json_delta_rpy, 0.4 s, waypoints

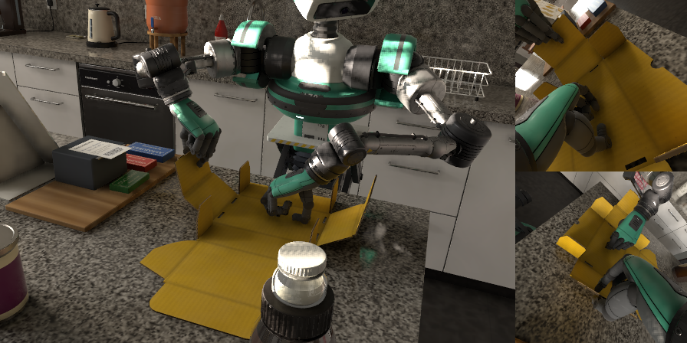R 522 -140 91, 1 -14 -99, -2 99 -15, 2, tips 15 31 122, 17 52 125, 6 45 63, -10 43 56, -22 41 51. L 522 67 -5, 2 0 -100, -2 100 0, 12, tips 16 -28 103, 18 -67 104, 6 -43 73, -10 -40 65, -22 -40 58. Base. Camera 1342 289 474, -86 -31 -40, -36 93 5

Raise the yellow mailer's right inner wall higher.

{"right": {"position": {"x": -1.6, "y": 42.1, "z": 47.8}, "rotation": {"roll": 5.0, "pitch": -3.5, "yaw": -2.0}, "grip": 0.47, "thumb": {"thumb_x": 0.0, "thumb_y": -29.5, "thumb_z": 2.0}, "index": {"index_x": -1.9, "index_y": 35.2, "index_z": 0.5}, "middle": {"middle_x": 0.0, "middle_y": -1.6, "middle_z": 9.6}, "ring": {"ring_x": 0.1, "ring_y": -4.1, "ring_z": 7.4}, "little": {"little_x": 0.8, "little_y": -1.5, "little_z": 6.5}}, "left": {"position": {"x": -0.5, "y": 3.7, "z": 12.0}, "rotation": {"roll": 1.1, "pitch": 0.7, "yaw": 0.2}, "grip": 0.18, "thumb": {"thumb_x": 0.8, "thumb_y": 4.1, "thumb_z": 2.9}, "index": {"index_x": -1.0, "index_y": -2.5, "index_z": 3.0}, "middle": {"middle_x": 0.0, "middle_y": -0.1, "middle_z": 0.0}, "ring": {"ring_x": 0.0, "ring_y": 0.1, "ring_z": 0.0}, "little": {"little_x": 0.6, "little_y": -0.1, "little_z": -0.6}}, "base": {"forward": -0.1, "left": 0.1, "turn_left": 0.0}}
